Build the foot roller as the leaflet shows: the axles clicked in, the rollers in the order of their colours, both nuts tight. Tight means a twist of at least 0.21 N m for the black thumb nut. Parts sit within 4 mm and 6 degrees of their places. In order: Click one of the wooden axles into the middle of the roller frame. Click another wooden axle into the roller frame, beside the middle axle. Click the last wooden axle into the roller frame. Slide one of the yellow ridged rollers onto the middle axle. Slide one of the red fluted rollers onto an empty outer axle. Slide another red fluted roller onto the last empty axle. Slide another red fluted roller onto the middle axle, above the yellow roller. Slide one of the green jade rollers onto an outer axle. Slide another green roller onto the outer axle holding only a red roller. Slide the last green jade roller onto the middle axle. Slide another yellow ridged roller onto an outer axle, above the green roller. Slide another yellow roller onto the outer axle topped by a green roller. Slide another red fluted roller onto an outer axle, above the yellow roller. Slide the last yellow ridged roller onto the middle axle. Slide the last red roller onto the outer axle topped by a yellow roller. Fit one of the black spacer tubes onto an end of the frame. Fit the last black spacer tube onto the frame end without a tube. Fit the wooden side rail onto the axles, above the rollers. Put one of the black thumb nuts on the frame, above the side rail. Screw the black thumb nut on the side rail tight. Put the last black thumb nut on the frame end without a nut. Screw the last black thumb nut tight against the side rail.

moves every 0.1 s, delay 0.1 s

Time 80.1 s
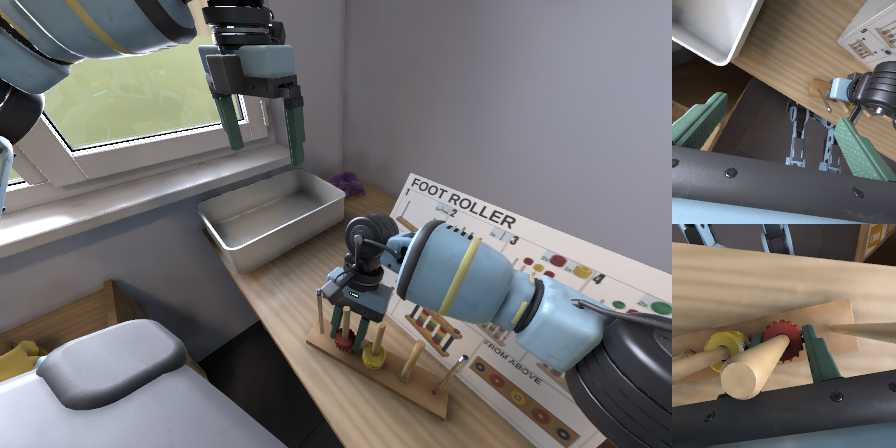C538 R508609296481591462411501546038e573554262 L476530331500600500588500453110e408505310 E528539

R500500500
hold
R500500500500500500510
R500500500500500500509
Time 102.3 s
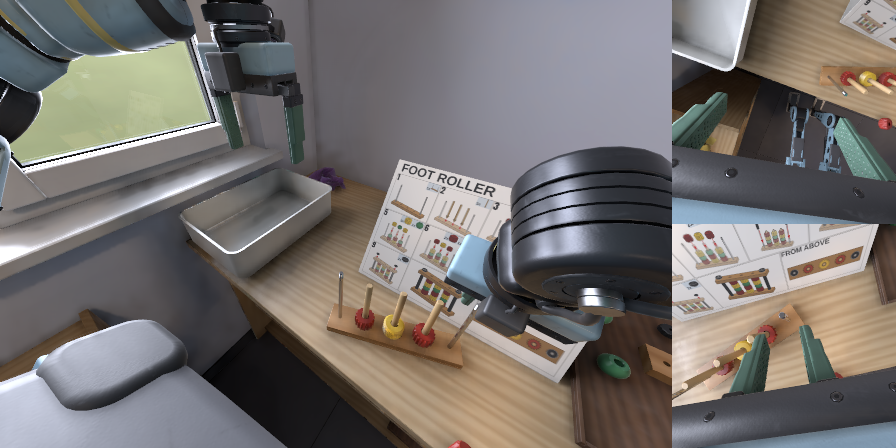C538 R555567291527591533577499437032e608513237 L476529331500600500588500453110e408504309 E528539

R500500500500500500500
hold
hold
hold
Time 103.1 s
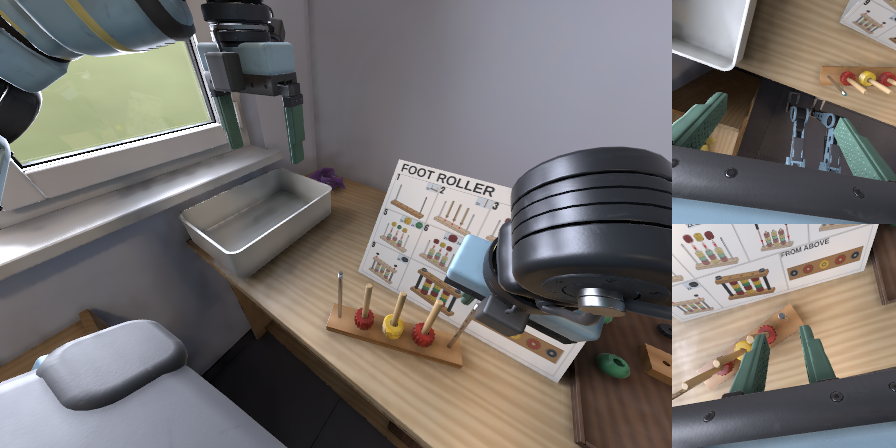C538 R555567291527591533577500437032e608514237 L476529331500600500588500453110e408504309 E528539

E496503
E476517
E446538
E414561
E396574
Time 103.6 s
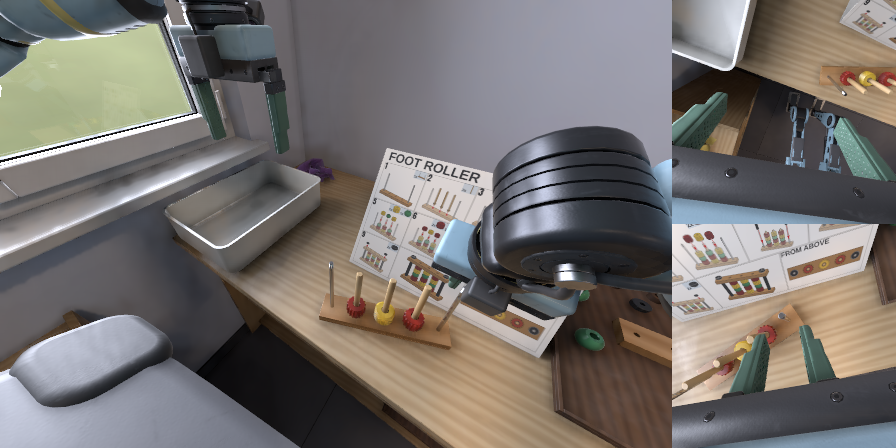C542 R549566296524590535582500443032e607512247 L467528329500600500592500461110e401503302 E524542

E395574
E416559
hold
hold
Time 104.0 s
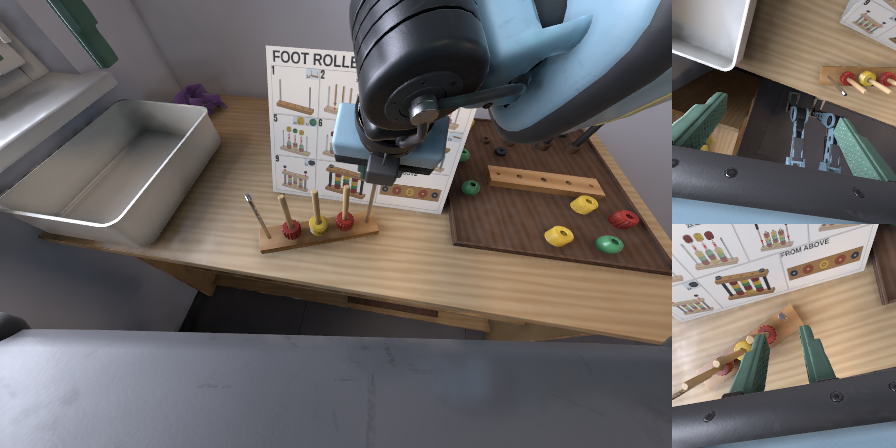C559 R516560314508591542599500483032e589506294 L428521310500600500600500503110e379496257 E499560

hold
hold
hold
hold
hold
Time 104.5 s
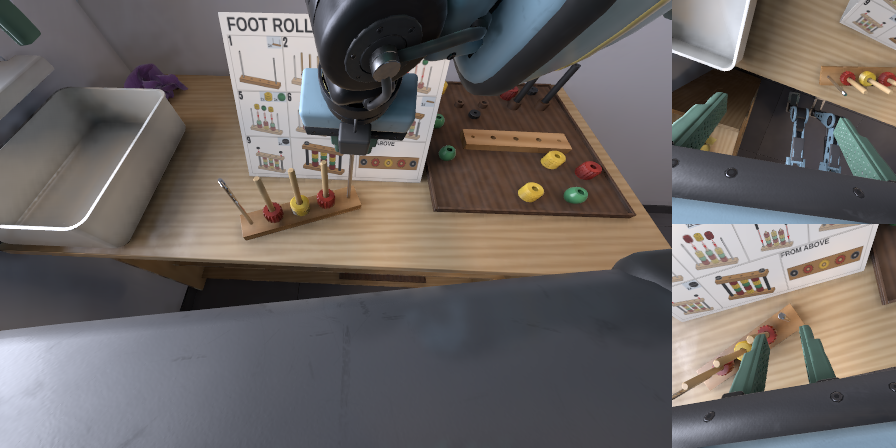C562 R509559316504591542600500491032e584505301 L422520305500600500599500511110e378496249 E494563

B499500500
B493499500
B484498500
B474496500
B464495500
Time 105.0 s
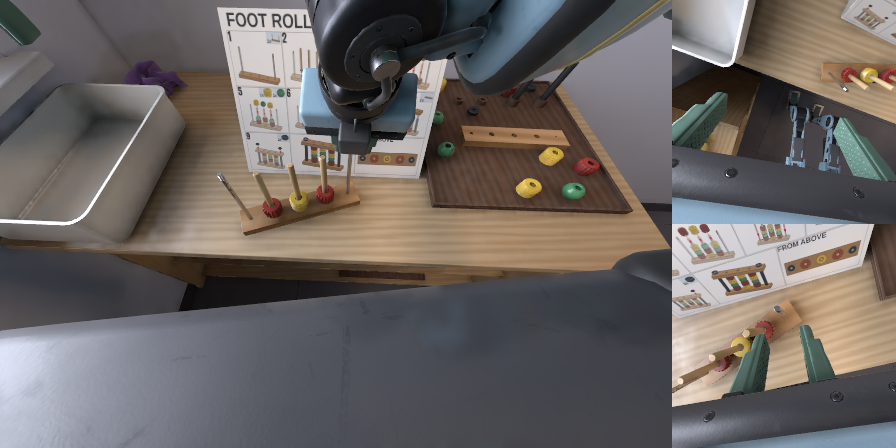C562 R509559316504591542600499491032e584505302 L422520304500600500599500511110e378495249 E494563

B455494499
B447493499
B442492499
B438491500
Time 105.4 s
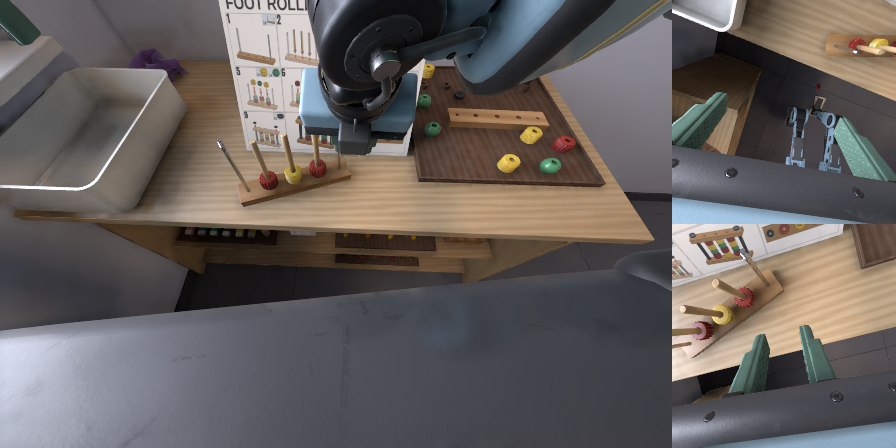C562 R509559316504591542600499491032e583505304 L422520305500600500599500511110e377495252 E494563

B434491500
B432491500
B433491499
B435491499
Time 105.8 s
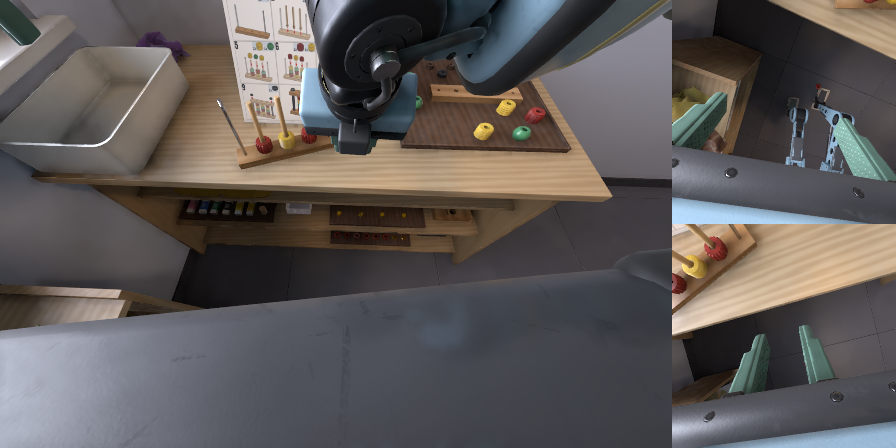C562 R509559316504590542600500491032e583505305 L422520305500600500599500511110e377496253 E494563

B438492499
B442492500
B449493500
B456494500
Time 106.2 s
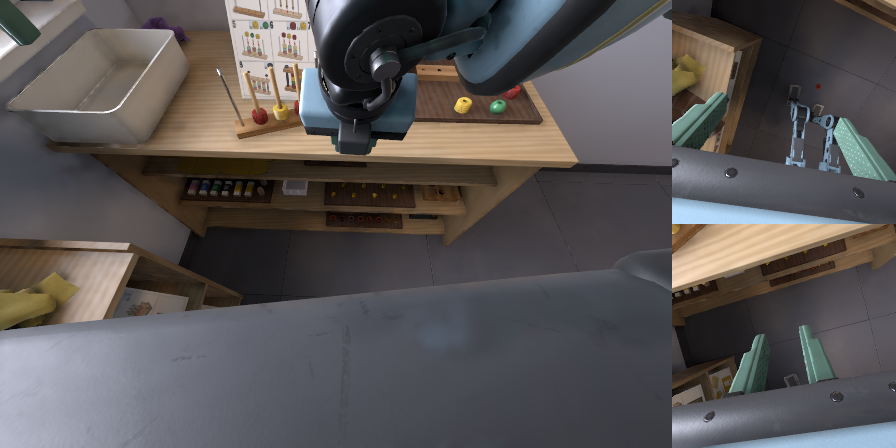C562 R509559316504590543600500491032e583505304 L422520305500600501599500511110e377496252 E494563

B464495499
B474496499
B484498500
hold
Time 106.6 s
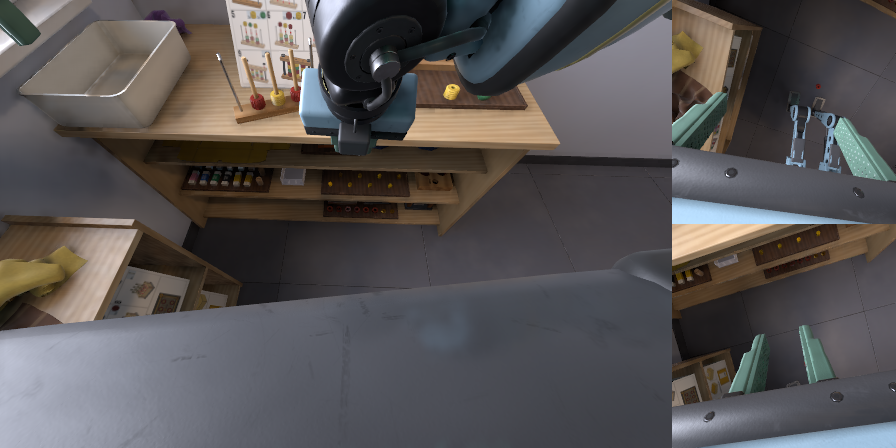C562 R509558316504590543600500491032e584505303 L422520305500600501599500511110e377496250 E494563

hold
hold
hold
hold
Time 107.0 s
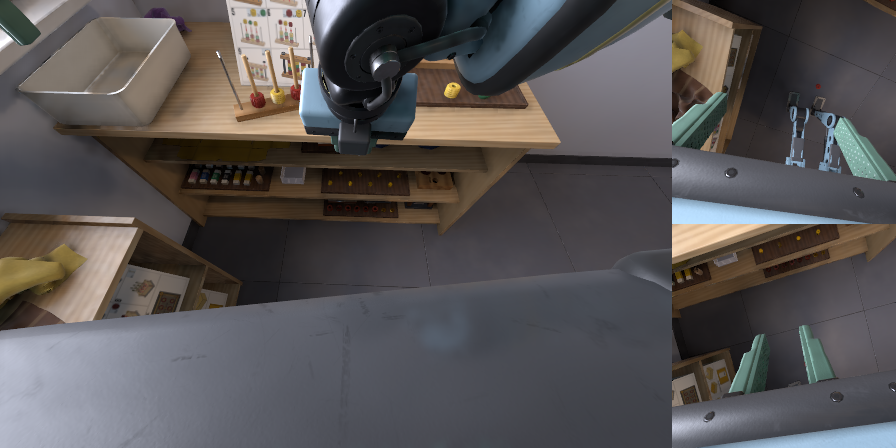C562 R509559316504591542600500491032e584505301 L422520305500600500599500511110e378495248 E494563

hold
hold
hold
R504514502494499501540
R508527505488498501540
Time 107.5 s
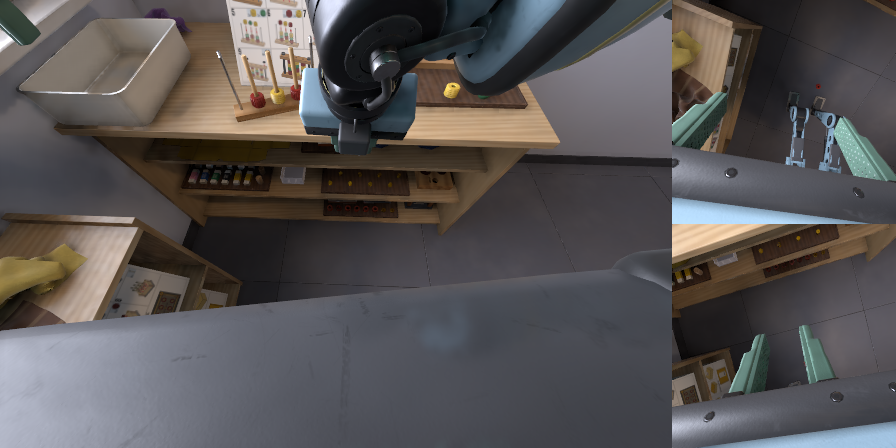C562 R509559316504591542600500491032e584505301 L422520305500600500599500511110e378496249 E494563

R511534507485498501538
R510533506485499501500
R510532506486499501500
R510531506486498501500
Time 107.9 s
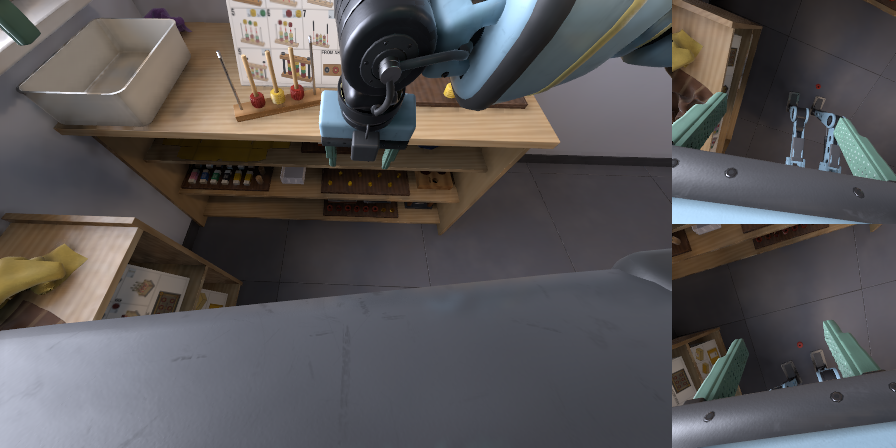C562 R513572318502597524600499493080e589515303 L422520304500600500599500511110e378496249 E494563

R510531506485498501500
R509529505486498502500e507519500
R506518503492499501500
R502506501
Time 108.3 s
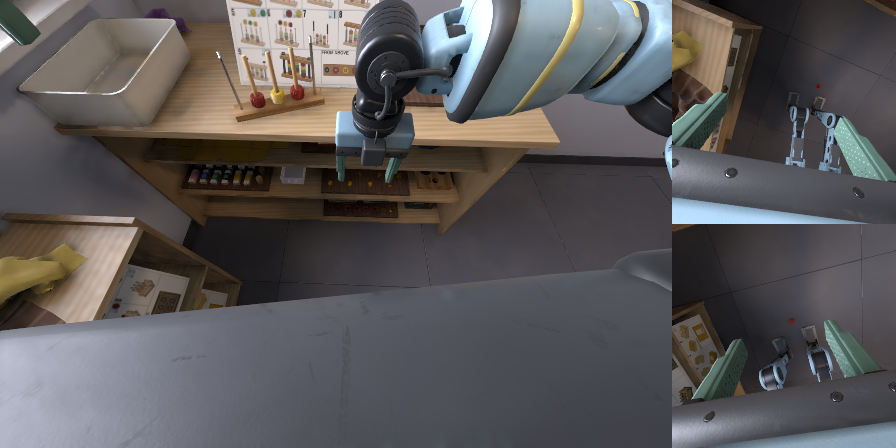C562 R518585321500600502600500496080e593525303 L422520305500600500599500511110e378496249 E494563

R499500500500500500500
hold
R500500500
B500498500
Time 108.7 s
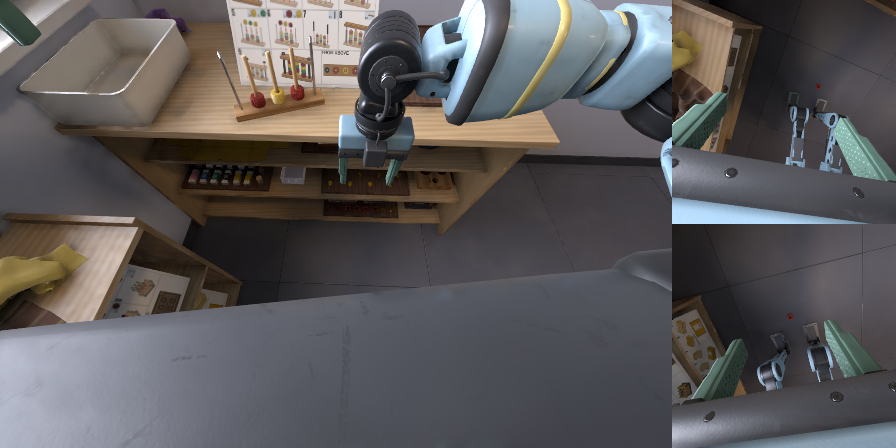C562 R518587321500600500600500496080e593526303 L422520305500600500599500511110e378496249 E494563

B499495500
B497491500
B495486501
B494482501
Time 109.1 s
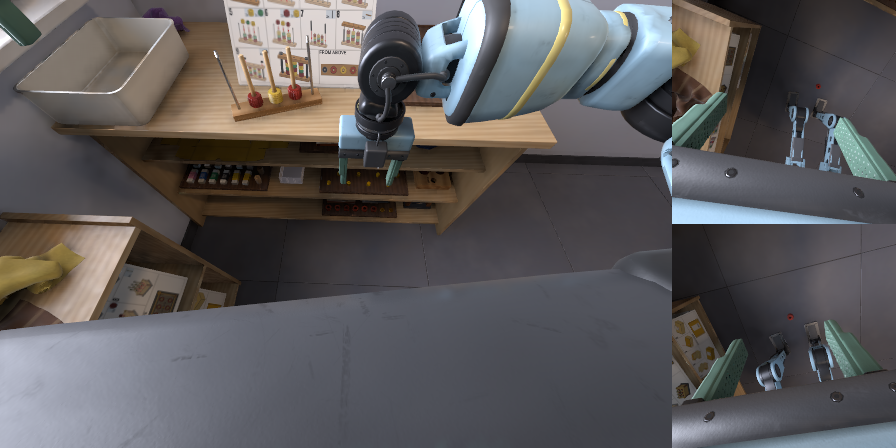C562 R518587321500600500600500496080e593526303 L422520305500600500599500511110e377496249 E494563

B493479501
B492477501
B491474501
B490471501
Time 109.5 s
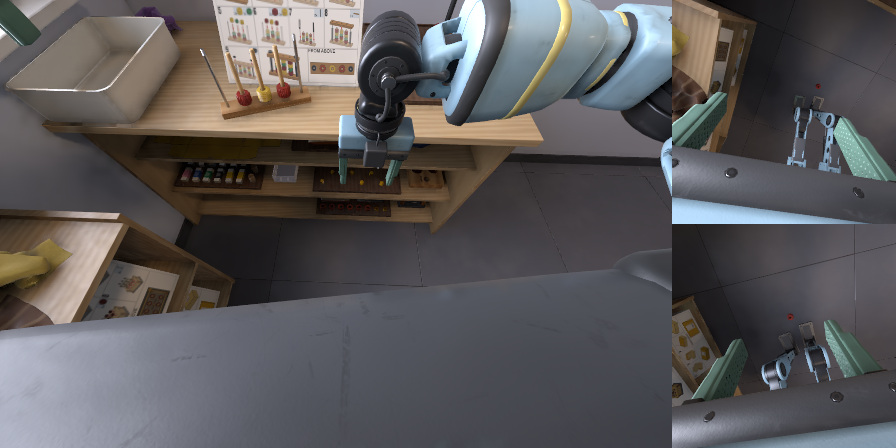C562 R518587321500600500600500496080e592526304 L422520305500600500599500511110e376496249 E494563

B489468501
B489466502
B488464502
B488463501
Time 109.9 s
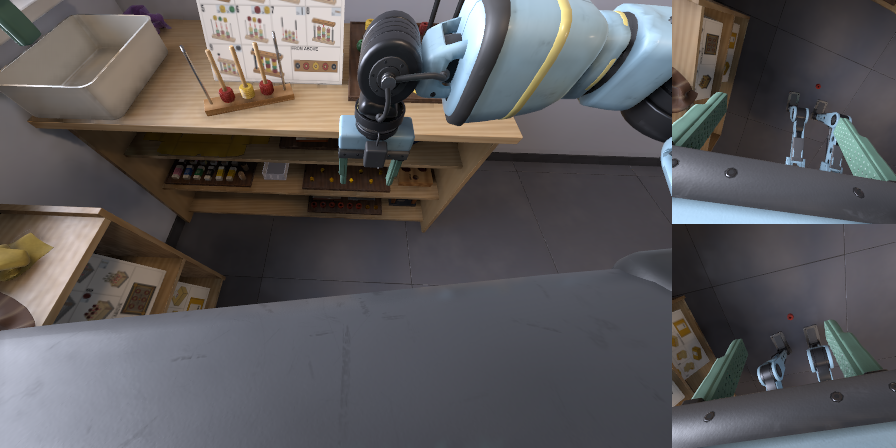C562 R518587321500600500600500496080e592526304 L422520305500600500599500511110e376496249 E494563

B487463501
B487462502
B487462502
B488462502
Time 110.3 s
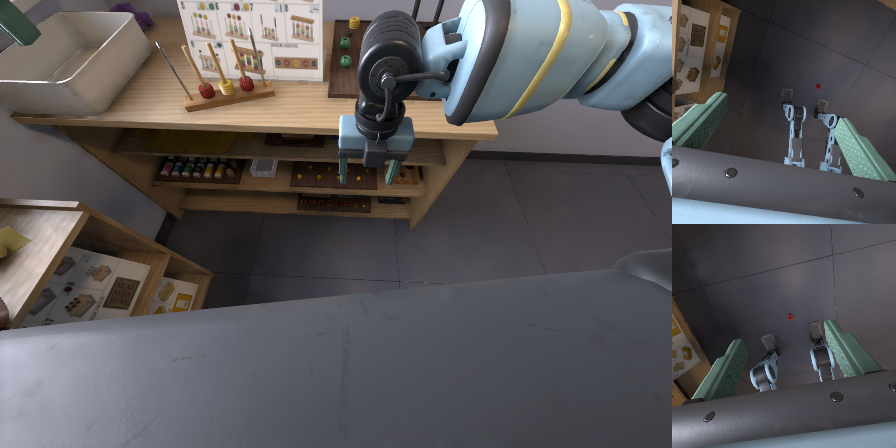C562 R518587321500600500600500496080e592526304 L422520305500600500599500511110e376496249 E494563

B488463501
B488463501
B488465501
B489466502
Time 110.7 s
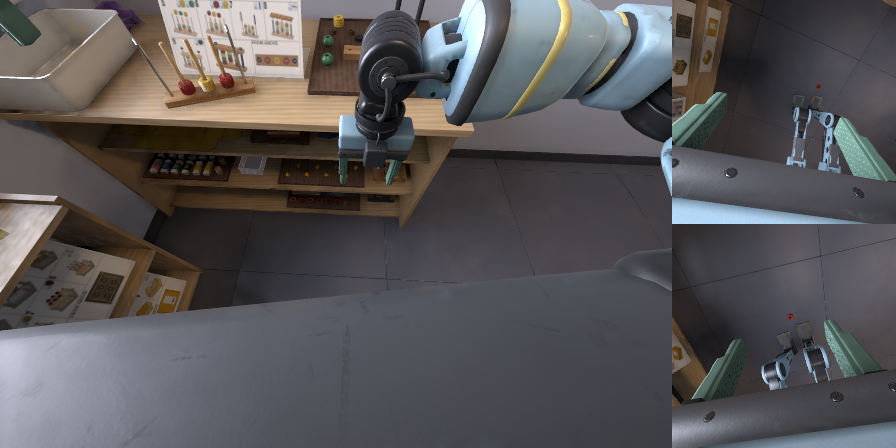C562 R518587321500600500600500496080e592526304 L422520305500600500599500511110e376496249 E494563

B490469502
B490472501
B491475501
B492477501
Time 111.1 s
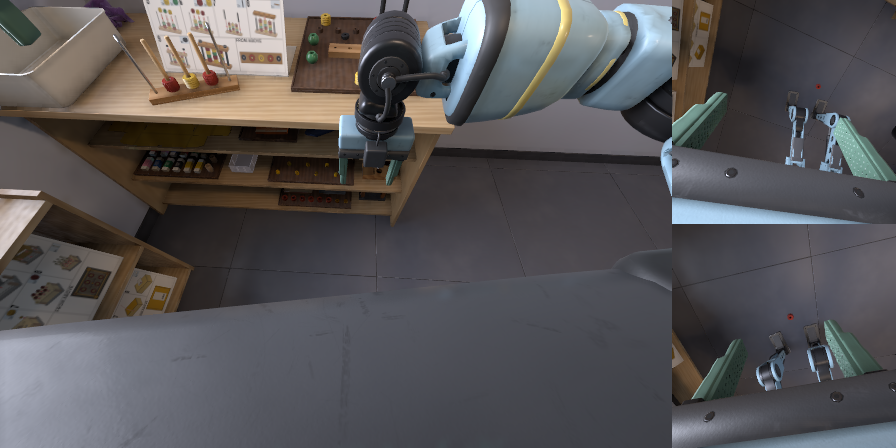C562 R518587321500600500600500496080e592526304 L422520305500600500599500511110e376496249 E494563

B494480501
B495484501
B496488500
B497492500
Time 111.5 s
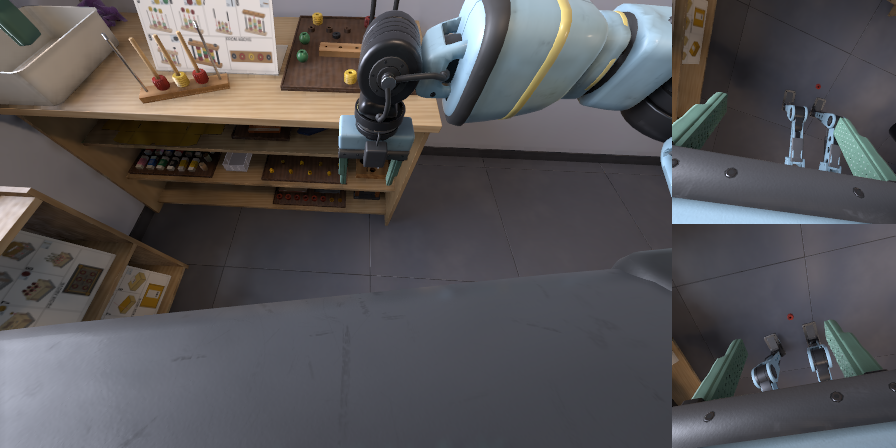C562 R518587321500600500600500496080e592526303 L422520304500600500599500511110e377496249 E494563

B498496500
hold
hold
hold
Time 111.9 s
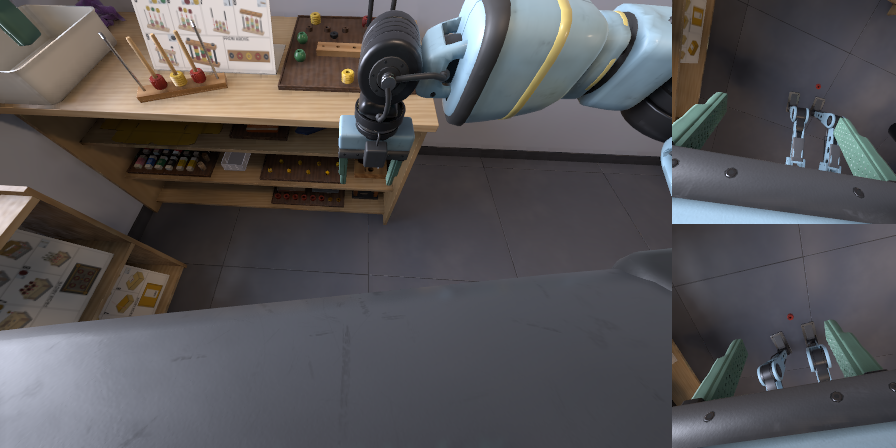C562 R518587321500600500600500496080e593526303 L422520305500600500599500511110e378496249 E494563

hold
hold
R500501500 L500501500
R500504500e500508501 L500504500e499510505
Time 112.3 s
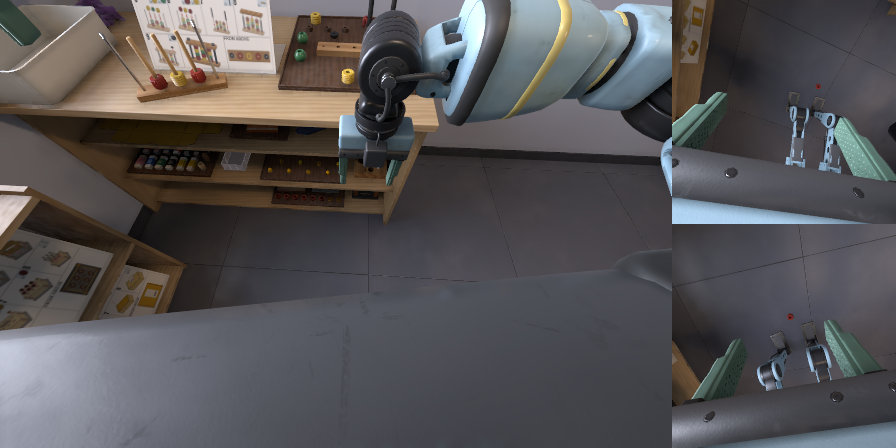C562 R518587321500600500600500496080e593526303 L422520305500600500599500511110e378496249 E494563

R500509500e501516502 L500509501e498520509
R500513500e501521502 L500513501e498525510
R500515500e501524502 L500516500e498526509
R500519500e501527503 L500519500e498527508
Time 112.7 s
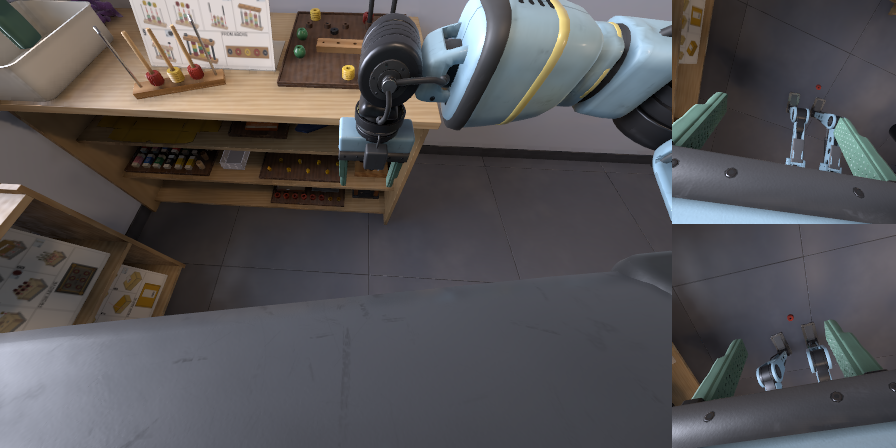C562 R518587320500600500600500496080e594528303 L422521304500600500599500511110e377499250 E494563

R500523500e501529503 L500522501e498526505
R500526501e501532503 L500526501499500500500e497525503
R500525501e501530503 L500525500e497523502
R500523500e501528503 L500523500e497522502
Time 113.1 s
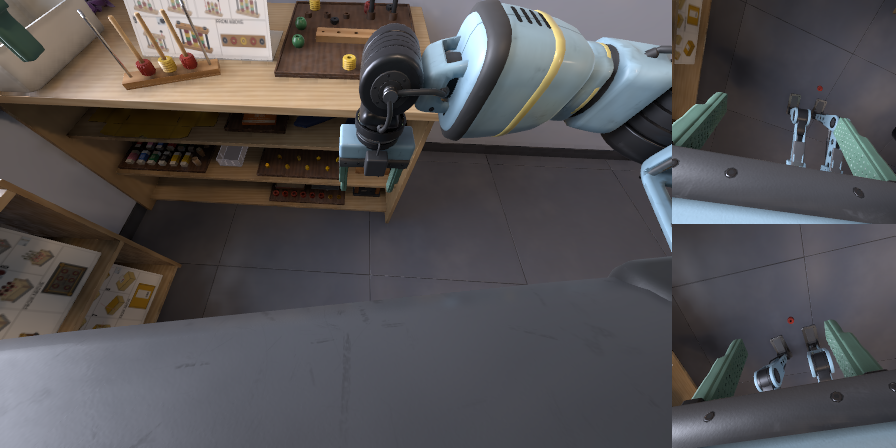C562 R519589318500600500600500496080e594532302 L422523302500600500599500511110e376501251 E494563

R500519500e501525503 L500519500e498520502
R500519500499500500500e501524503 L500519500e498519502
R500517500e501522504 L500517500e499518502
R500521500e501525504 L500521501e498520502
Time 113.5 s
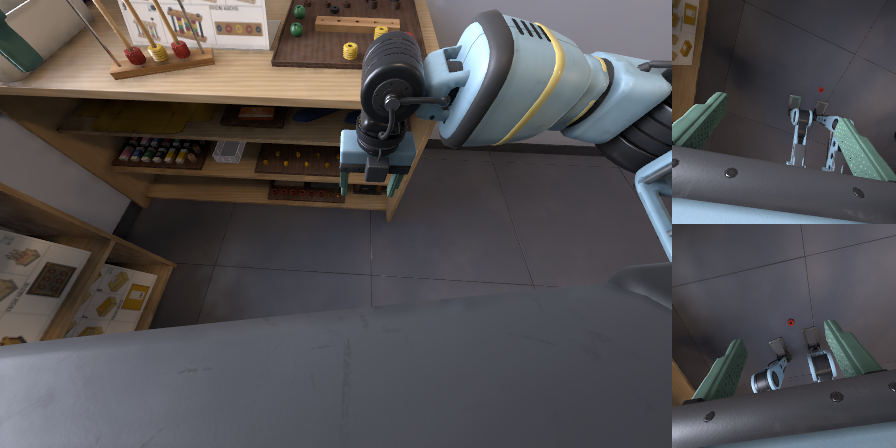C562 R519590315500600499600500496080e595535301 L422523299500600500599500511110e375502249 E494563

R500521500e501526504 L500521501e498521502
R500520500e501526504 L500520501e498520502
R500519501e500525505 L500519500e498520502
R500521501e500527505 L500521500e498521502
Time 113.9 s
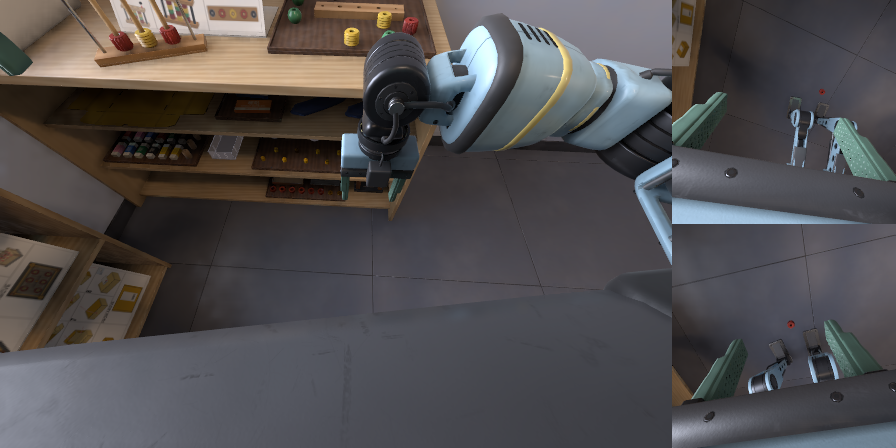C562 R519589312500600499600500496080e595536299 L423522296500600500599500511110e375501247 E494563

R500521500e500527505 L500521500e498522503
R500520500e500526505 L500520500e498521503
R500519500e500525505 L500520500e498520502
R500519500e500525505 L500519501e498519502
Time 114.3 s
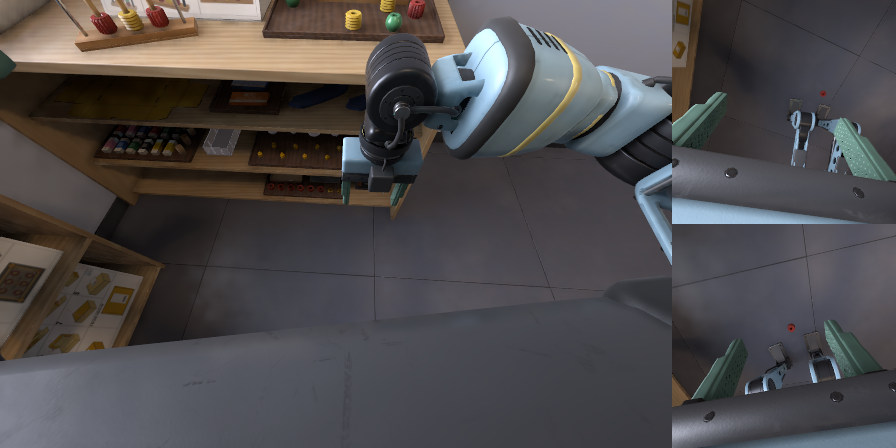C562 R519587309500600499600500496080e596537298 L423521293500600500599500511110e374500244 E494563

R500520500e500526505 L500521502e499520504
R500519500e500525506 L500522503499500500500e499521505
R500520500e500527506 L499526504498500500500e499525507
R500520500e500527506 L499528506497500500500e499526508
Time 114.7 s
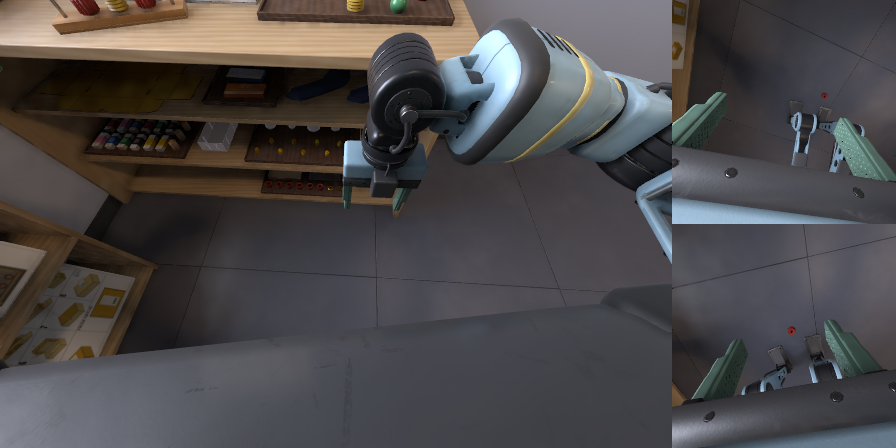C562 R520585305500600499600500496080e596538297 L423520290500600499599500511110e374498242 E494563

R500520500e500526506 L499529507e499525509
R500520500e500527506 L500529507498500499500e499526509
R500520500e499527506 L500529507498500499500e499526509
R500519500e499526506 L499527507498500500500e500524508
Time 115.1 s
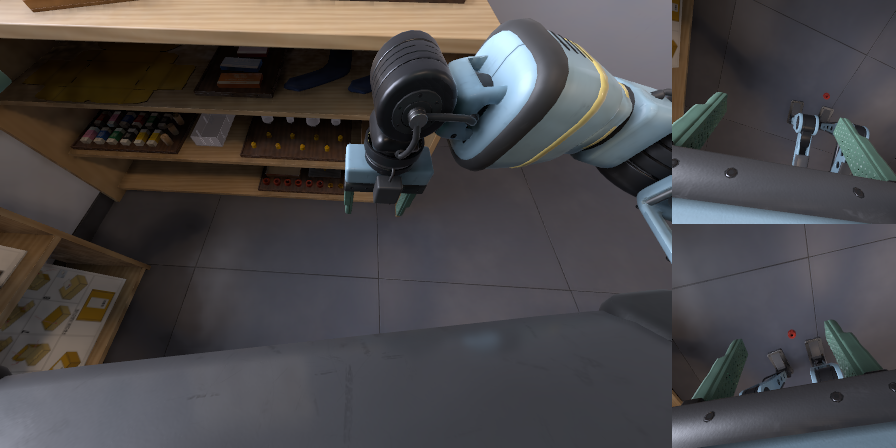C562 R520584302500600499600500496080e597539296 L424522289501600495599500511110e374499242 E494563

R500519500501500500500e499526506 L499526507498500500500e500524508
R500520500e499527506 L500526506498500500500e500524508
R500521500e499528505 L500526506e499524508
R500519500e499526504 L499522505499500500500e499521507
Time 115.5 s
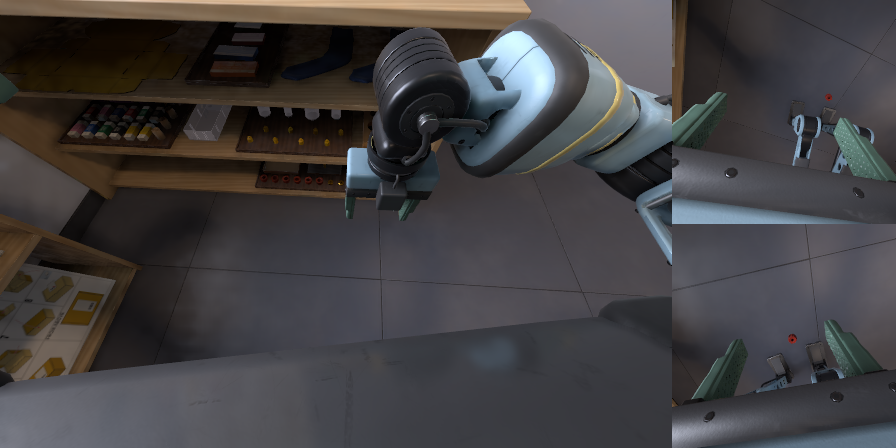C562 R521582298500600500600500496080e597540295 L424523289501600492599500511110e374499242 E494563

R500517500e499523503 L499518504e499518505
R500516500e499521503 L500515503e500515504
R500514500e499520503 L500512503e500513504
R500511500e499517502 L500508502e501510503
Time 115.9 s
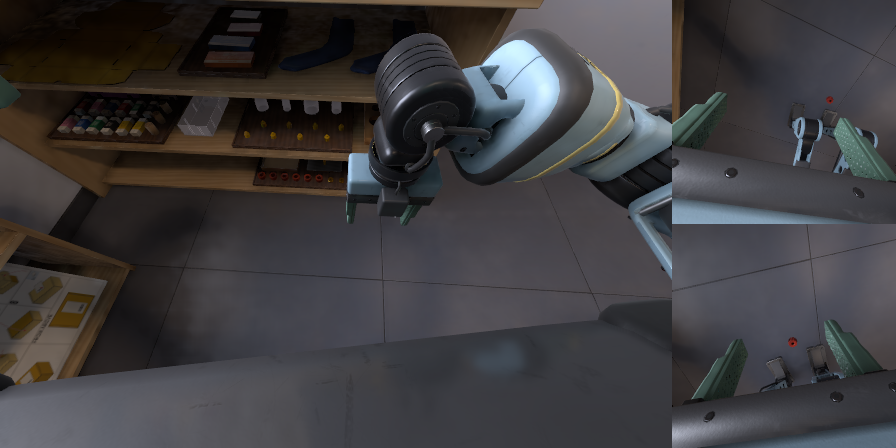C562 R521582296500600499600500496080e596543294 L424523288501600492599500511110e374500242 E494563

R500507499e499512501 L500504501
R500504499e500509499
hold
hold
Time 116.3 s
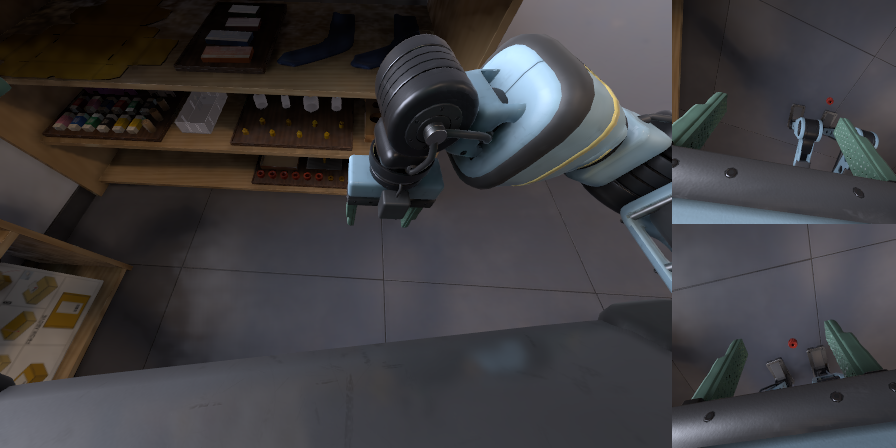C562 R521582295500600499600500496080e596547294 L424522288501600492599500511110e374500243 E494563

hold
hold
R500507497500499500478e502497500
R498515492498499500500e502493501
R497528484496500500500e503495500
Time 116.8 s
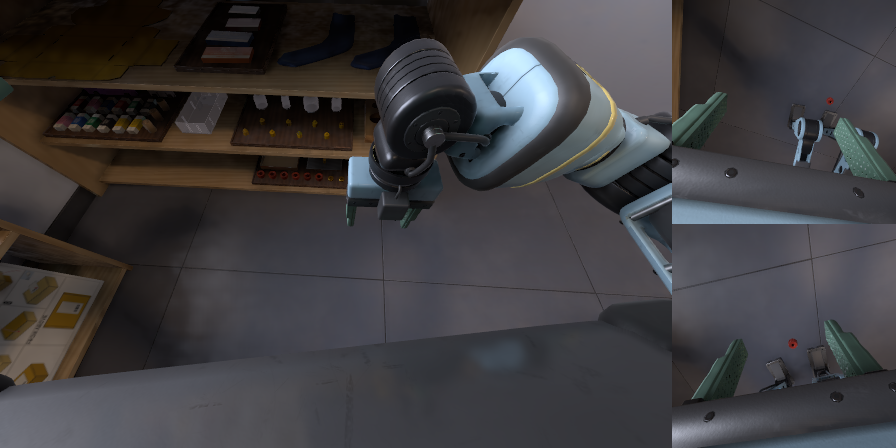C562 R521583295500600499600500497078e596546294 L424522288501600492599500511110e374500243 E494563

R496539478494500500500e501508498
R494548472492499501500e498524494
R493552469492499501500e496533491
R494553468492499500500e495534490
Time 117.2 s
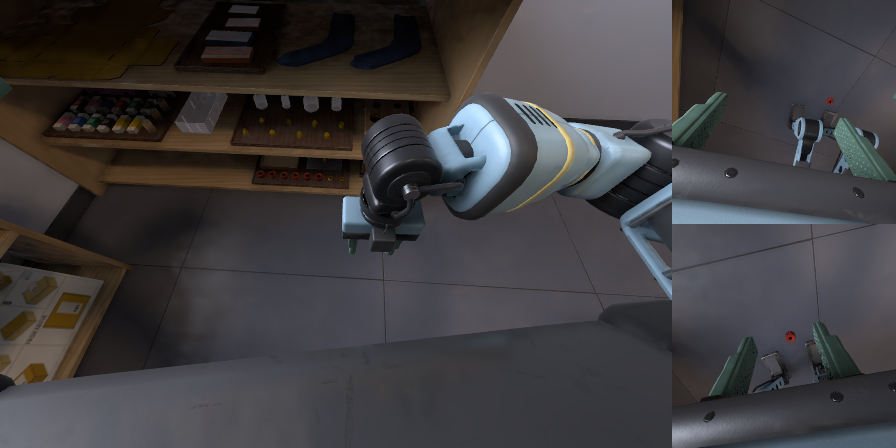C562 R519599286500600491600500497058e596550293 L424522288501600492599500511110e374500243 E494563

R494554467492499500500e495537487
R494553467492499501500e495539483
R494552466492499501500
R495551465492499500500
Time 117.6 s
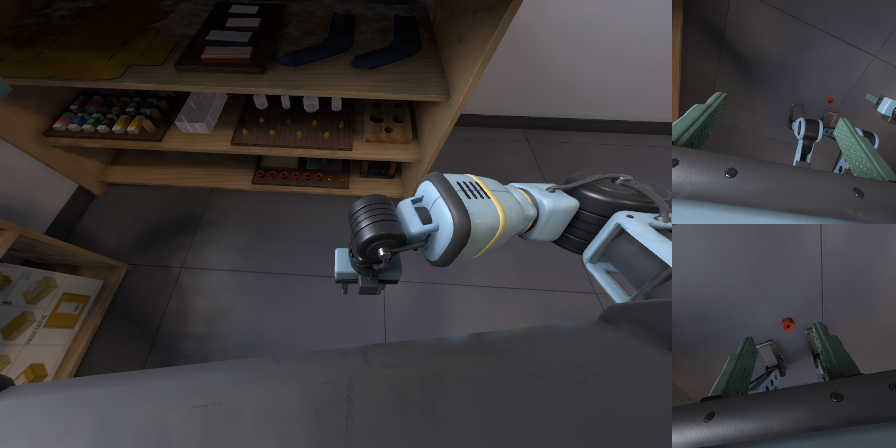C562 R516623271500598479600500499058e594566287 L424522288501600492599500511110e374500243 E494563

R495550465492499500500
R495550464492499501500
R496550462492500500500
R496549461492500500500e489525480
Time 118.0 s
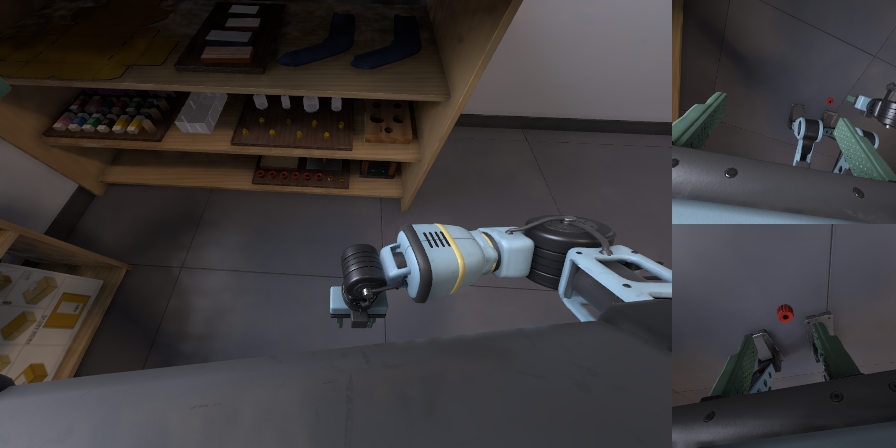C562 R514645256501594467600500501058e590580279 L424522288501600492599500511110e374500243 E494563

R496547462494499500500
R497544464496500501500
R497539468
R499528477
